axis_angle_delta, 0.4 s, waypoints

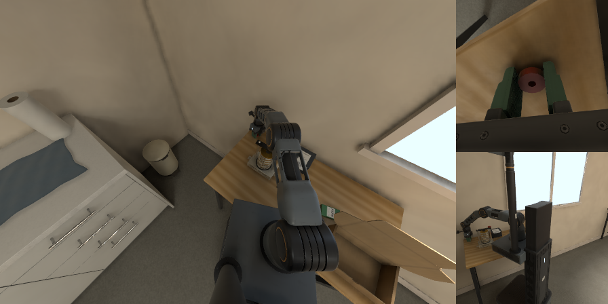R 651 144 18, 0 0 -100, 74 -67 0, 28. Base. Head 13 58. Camera 7 182 782, 52 12 -85, 23 -97 0

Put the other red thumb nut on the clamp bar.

position: -2.7 -0.1 8.2; rotation: 0.00 0.02 1.00 21.4; gripper: 1.8
base: 0.0 0.0 0.0
